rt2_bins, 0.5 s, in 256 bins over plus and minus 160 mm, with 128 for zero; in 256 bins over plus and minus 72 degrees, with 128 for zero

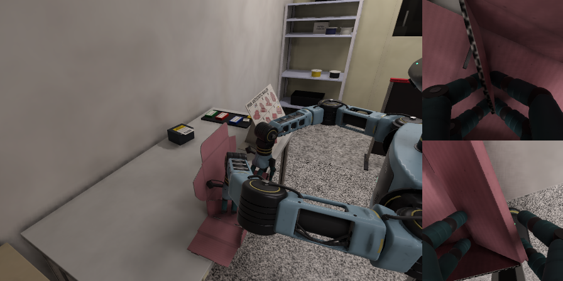R 490 -88 874, 1 6 -100, -27 -96 -6, 55, tips 19 -36 131, 19 36 132, -19 35 131, -19 -36 131. L 541 95 840, 12 5 -99, 47 -88 1, 0, tips 19 3 128, 19 -10 129, -19 -5 130, -19 4 130. Base. Camera 201 662 1501, 51 -72 -48, -83 -56 -5

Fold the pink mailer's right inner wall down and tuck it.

0 140 127 128 129 127 155 135 127 129 128 128 128 128 128 129 129 128 128 128 128 128 128 128 128 128 255 128 128 128 128 128 128 128 128 128 128 128 128 128 128 128
